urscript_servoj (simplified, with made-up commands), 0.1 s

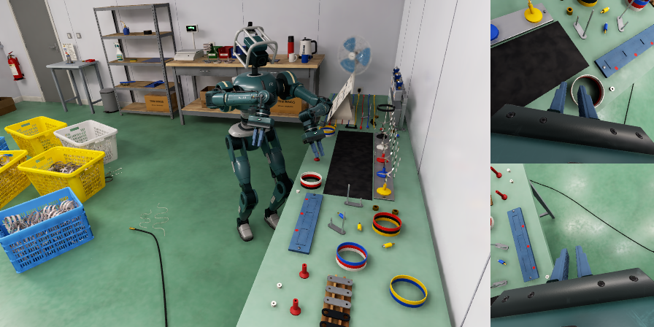R joints 107 30 -97 67 73 -96 83, 630 -286 274, 30 -40 -87, -77 -64 2, 15. L joints 76 14 -72 75 42 -80 60, 648 49 141, 60 1 -80, 3 -100 1, 22. Torso joints 361. Base. Camera 1835 -843 887, -82 33 -47, 41 91 -6
right: servoj([1.8707, 0.5220, -1.7006, 1.1680, 1.2755, -1.6703, 1.4522])
right: rq_move(220)
left: servoj([1.3199, 0.2470, -1.2644, 1.3105, 0.7250, -1.3918, 1.0398])
left: rq_move(204)
set_torso([0.361])
set_base([0.000, 0.000, 0.0000])

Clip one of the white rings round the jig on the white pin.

right: servoj([1.8716, 0.5220, -1.7004, 1.1685, 1.2758, -1.6710, 1.4523])
left: servoj([1.2959, 0.2110, -1.2599, 1.2334, 0.7825, -1.3999, 0.9986])
set_base([0.000, 0.000, 0.0003])
